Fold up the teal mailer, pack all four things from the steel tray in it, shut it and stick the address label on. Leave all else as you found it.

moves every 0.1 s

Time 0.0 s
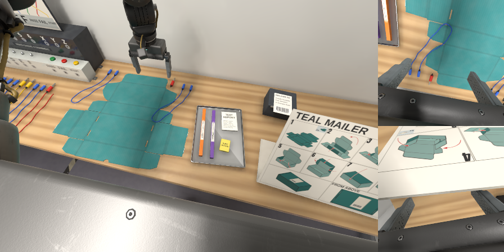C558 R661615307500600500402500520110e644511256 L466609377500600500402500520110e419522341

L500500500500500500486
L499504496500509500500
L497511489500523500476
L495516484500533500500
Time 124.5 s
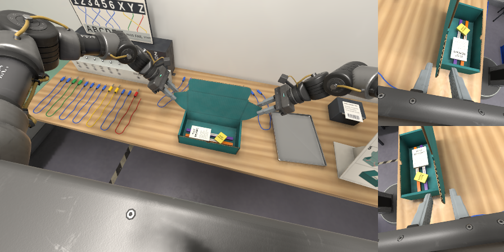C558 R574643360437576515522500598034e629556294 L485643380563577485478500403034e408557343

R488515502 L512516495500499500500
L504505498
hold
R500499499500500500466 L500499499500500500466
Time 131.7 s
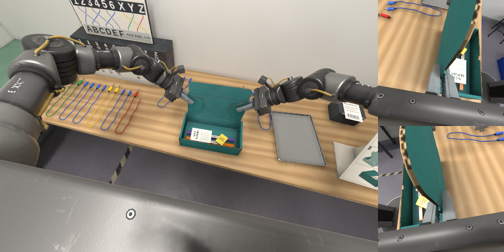C558 R553645363427567514519501598008e622567298 L504645373572568484479500402006e413568343

R497499496501501501537 L502500495500499499540
R509498492 L489498496
R516493491 L481492497
R525487492 L474487501
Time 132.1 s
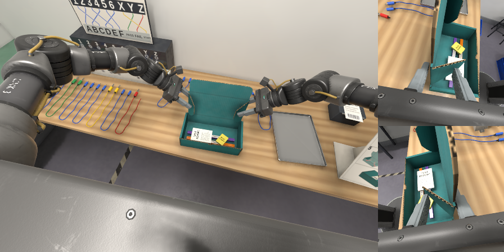C558 R554644360427567515520500598045e625567295 L501644371573567485480500402046e408568341

R532483495500501499514 L468485504500497501495
R534481504499500494500 L466489499499485506500
R532481515497500489500 L467495491498471512489
R524480530497500486500 L469498485498463514500
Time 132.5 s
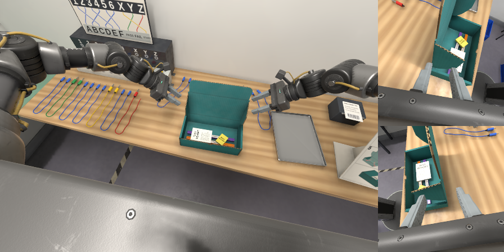C558 R566638361431571515520499598059e628558294 L489640371570571495495498400035e393563336

R515479540497500485500 L472498484498461514496e475488488
R498477540497500486500 L483500485498461511500
R483477535497500487500 L496502486498460508500
R471481522498500490500 L509503485499461505500
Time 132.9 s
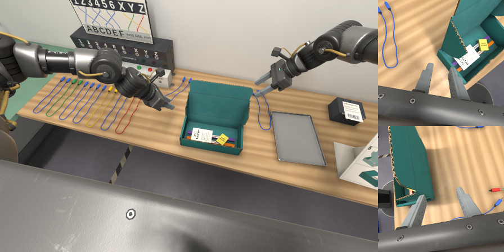C558 R569628377447584511521500598059e612547307 L480640364547583530555499417031e390560334

R463485511499500492500 L517503484499462503500e551511523
R463489503499500493500 L520504485500466501500e563516522
R467490502499500494500 L521504485500469501500e574509523
R470491502499500495500 L519504488500472501500e583490521
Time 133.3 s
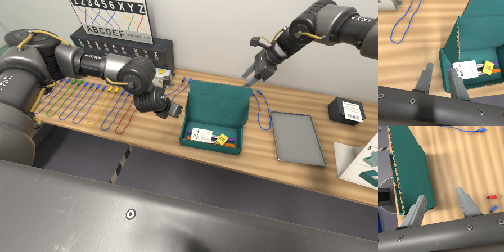C558 R554622380456589509521500598059e599541313 L487641357526584548588499453031e412565343

R465489503499500495500 L513502492501480501500e567482515
R460488504499500494500 L505500498501490501500
R467491502499500495500 L500500499
R482495501
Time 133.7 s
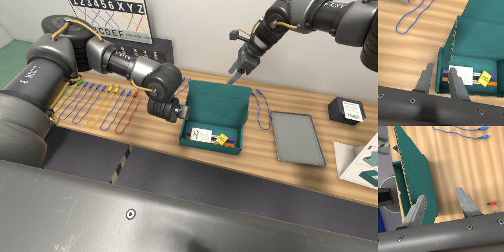C558 R539618381463593508520500598059e585537317 L490641355516584552595500470031e429560346

L499501500
R503500500
hold
hold
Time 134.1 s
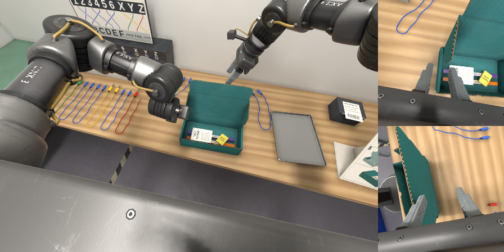C558 R539618381463593508521500598059e585537317 L490641355516584552595500470031e429560346

R493499500 L507512506498497500500e511498501
R487498499 L513523514497495500500e519503499
R486499500 L514528518498496501500
R490499500500499500500 L509526516
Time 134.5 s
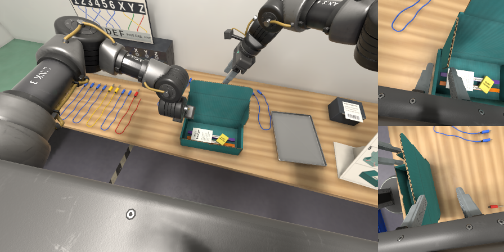C558 R536617381463593508521500598059e584537317 L495649360513585551597500475031e435562346

R494499500 L504517509
L500506503
hold
L500499499500500499469
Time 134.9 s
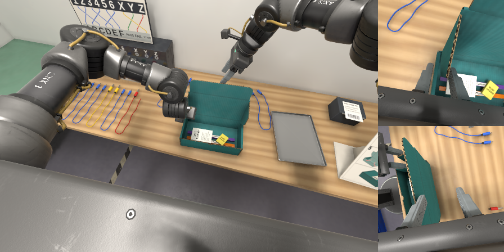C558 R534617381463593507520500598059e582536318 L495653362513585550597500475031e435565346

hold
L500500500500500500500
hold
hold
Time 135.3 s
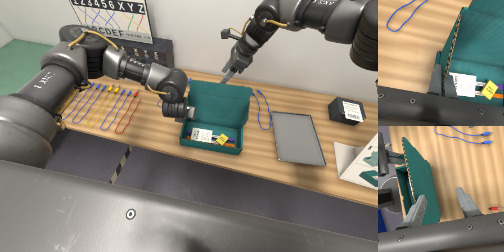C558 R534617381463593507520500598059e582536317 L495653362513585550597500475002e434565346

R499500499
L500500500
hold
hold
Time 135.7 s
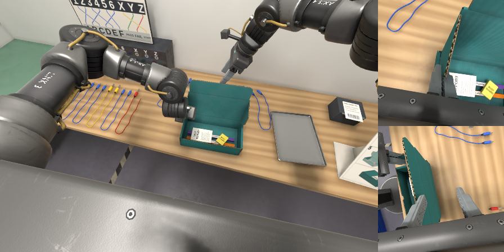C558 R534617381463593507520500598059e582536318 L495653362513585550597500475002e434565346

R497500485 L500502498504500499500
R494500470 L499504497507500499500
R493502462 L499505495509500498500
R494507462 L500505495509500498500
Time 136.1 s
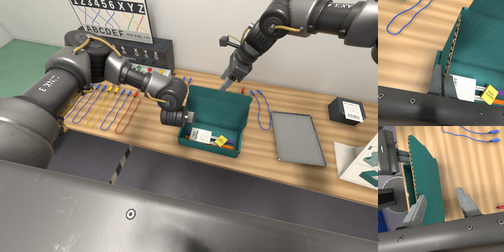C558 R532618372463593508520499598058e591535315 L495654361515580558597500474002e434568345

R494514464e520503494 L499505495509499499500
R494520467499500500504 L498505497509499499500
R495525472 L498506497509499500500
R497530475 L498506498508499500500
